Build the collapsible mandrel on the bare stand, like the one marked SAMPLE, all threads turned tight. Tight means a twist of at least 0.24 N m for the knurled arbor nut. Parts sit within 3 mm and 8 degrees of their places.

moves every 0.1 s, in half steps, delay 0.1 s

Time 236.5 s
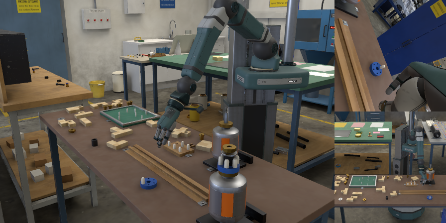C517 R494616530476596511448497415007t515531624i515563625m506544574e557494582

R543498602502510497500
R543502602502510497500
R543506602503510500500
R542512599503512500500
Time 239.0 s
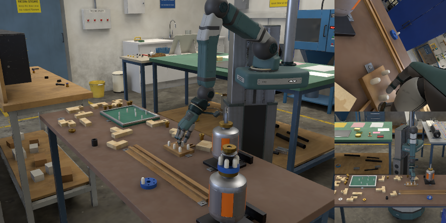C517 R514633572480597517434500425012t515528624i515565625m506544575e550494593

hold
Rt500505500i500496500
hold
Ri500496500
Rt500504500i500495500
Rt500504500i500495500
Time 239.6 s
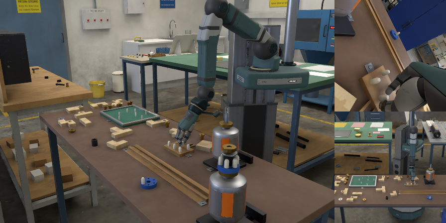C517 R514633572480597517434500425005t515532624i515562625m506544575e550494593

Ri500495500
Rt501500500i500498500
Rt501504498i501495498m500500499
Rt501509497i502490496m500500497
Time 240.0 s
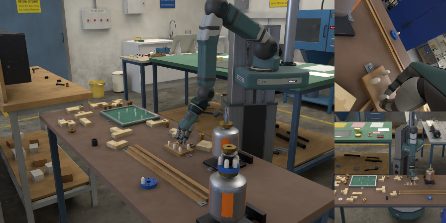C517 R514633572480597517434500425002t515534625i516558626m506544575e550494593

Rt501513496i502488496
Ri502489496m500500497
Rm500500497
Rm500500497
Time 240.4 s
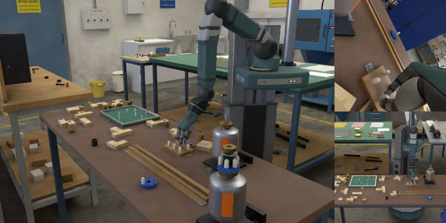C517 R514633572480597517434500425000t515535624i516557625m506544572e550494593

Rm500500497
hold
R500494500m500500497
R500484500
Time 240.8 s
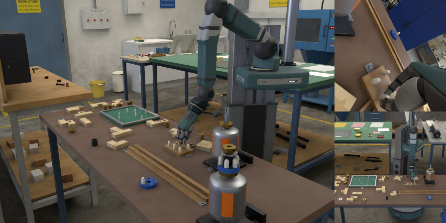C517 R514633572480597517434500425000t515535624i516557625m506544568e550494593

R500468497
R499450492m500500497
R491438474500496500500
R480436452500492500500
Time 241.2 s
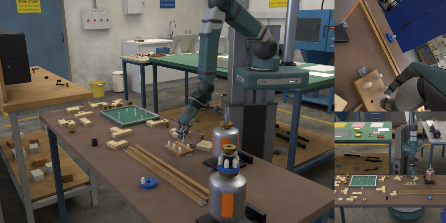C517 R513625571480597517435500424000t515535624i517557625m506544565e553488595

R472444429500490500500
R467458412500488500500
R463470404500488500500
R462480402500488500500
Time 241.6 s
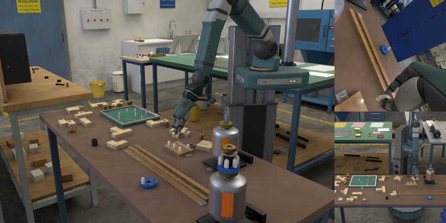C517 R507614555479597515441500419000t515535624i517557625m506544564e561482594

R463488400500488500500
R464494398500488500500
R464496398499490502500
R464500398499490502500
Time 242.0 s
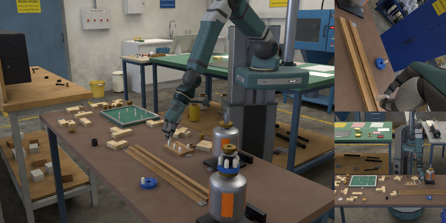C517 R498612534478597514448501414000t515535624i517557625m506544564e561487587

R463502400499490502500
R464506398499492502500
R463510400499492502500
R463514400500492500500
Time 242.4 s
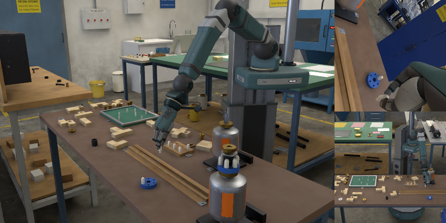C517 R490613513477597512454500411000t515535624i517557625m506544564e558498578

R466522407499494502500
R470534415497494500500
R477544437
R487548463
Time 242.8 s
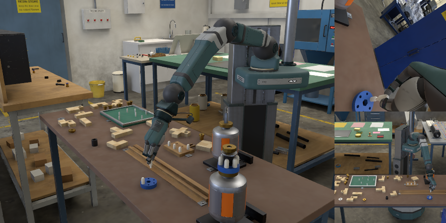C517 R483618494477597512458501409000t515535624i517557625m506544564e556516570

R494544484
R499534494
R500524500
R500516500t502512496m500501499
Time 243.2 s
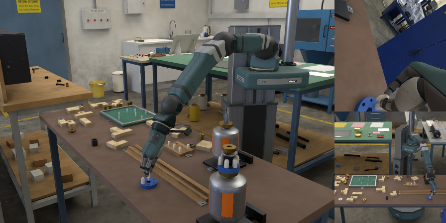C517 R482627491477597511458500409000t515535624i517557625m506544564e555529568

R500508500
hold
hold
hold
R499504502499500502500
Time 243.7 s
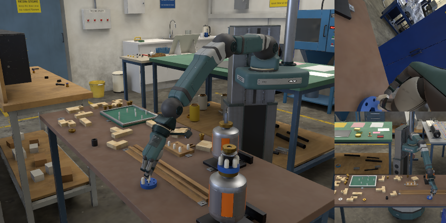C517 R482629491476597511458500409001t515536624i517557625m506545563e554531568

R499508502
R499508502497502500500
R499506502
R499506502
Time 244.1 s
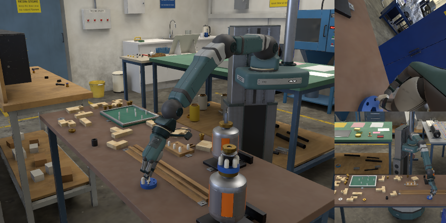C517 R481630491476597509458498409001t515536624i517557625m506545563e554531568

R502508501
R500510500
R500512500
R500510500
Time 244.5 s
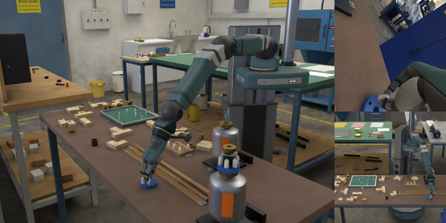C517 R481632491476597509458498409001t516536624i517557625m506545563e554533568

R500508500
R500506500
hold
hold
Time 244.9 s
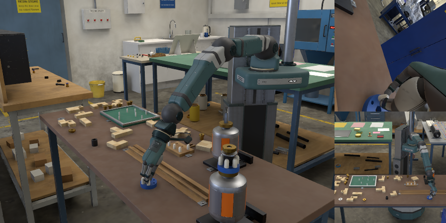C517 R481633491476597510458498409001t516536624i517557625m506545563e554534568

hold
Rt501506498i500494498
Rt499500500i500499500
Rt500498500i500502500
Rt500497500i500504500
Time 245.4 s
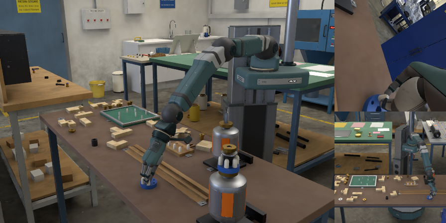C517 R481633491476597509458498409001t515535624i516557625m506545563e554534568

hold
Ri500502500
Rt500499500i500502500m500500503
Ri499502500m500499507
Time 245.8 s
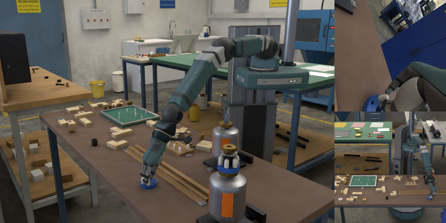C517 R481633491476597509458498409006t515532624i516561625m506545563e554534568

R500492500t500499500m500497506
R500480500m500499506
R504464505m500501504
R508452513m500501504
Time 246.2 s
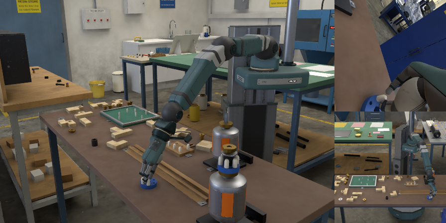C517 R481632491476597509458498409006t515531624i515563625m506543570e554533568

R517446534499502502500
R530452558
R540462578503500502500m500500501
R548472588505498503500
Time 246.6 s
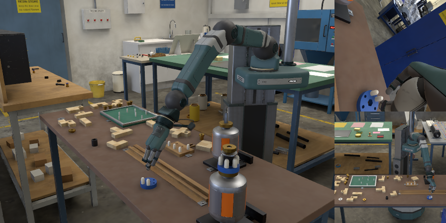C517 R485621498475596509457497410007t515531624i515563625m507544573e556516570

R549482594505498503500
R547488595505500503500
R547492595505500503500
R547494595504500505500
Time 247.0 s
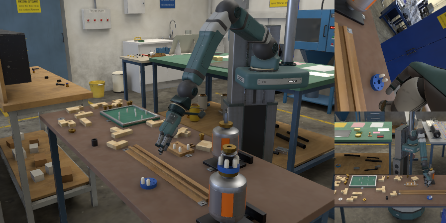C517 R495617517472595511458498409007t515531624i515563625m507544574e559498578

R547498595504500505500
R547500595505500503500
R547502595505500503500
R547506595505502503500
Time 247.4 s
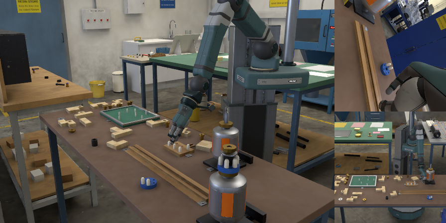C517 R506616537468594513458498409007t515531624i515563625m507544574e562487585

R547514593505504503500
R544522590503504502500
R535528574503506502500
R523536553
